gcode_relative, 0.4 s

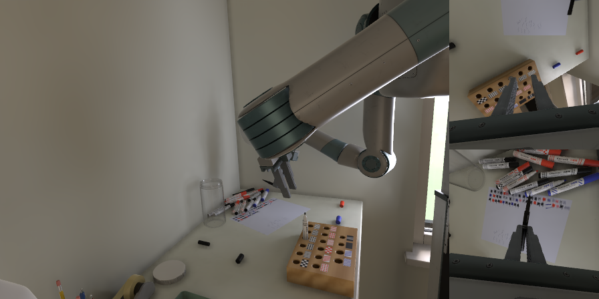R 399 -400 119, 32 11 -94, -60 -75 -29, 11. L 380 -113 203, -29 -23 -93, -53 -77 36, 33. Base. Camera 476 742 530, 12 -97 -21, -99 -11 -8

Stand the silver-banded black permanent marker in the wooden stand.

T1 G91 G1 X-18.7 Y83.9 Z24.4 A-6.5 B-13.0 C39.2 S6.8
T2 G91 G1 X33.0 Y-24.3 Z23.3 A-10.9 B12.5 C-1.5 S33.3
